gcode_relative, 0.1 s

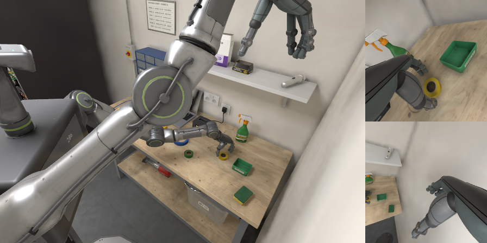R 710 22 821, 0 0 -100, 100 0 0, 114, tips 18 -13 147, 25 124 148, 5 125 149, -15 125 145, -33 123 122. L 830 420 48, 0 0 -100, -94 -34 0, 81, tips 18 -7 148, 28 -105 149, 7 -105 149, -12 -48 78, -25 -47 71. Camera 439 -444 957, 10 80 -59, 99 -11 2

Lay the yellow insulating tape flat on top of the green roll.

T2 G91 G1 X0.1 Y0.8 Z-5.3 A0.0 B0.0 C0.0 S74.7
T2 M100 (thumb) 0.1 5.5 0.0
T2 M100 (index) 0.0 -1.1 0.0
T2 M100 (middle) 0.0 -2.2 1.0
T2 M100 (ring) -1.0 0.0 1.0
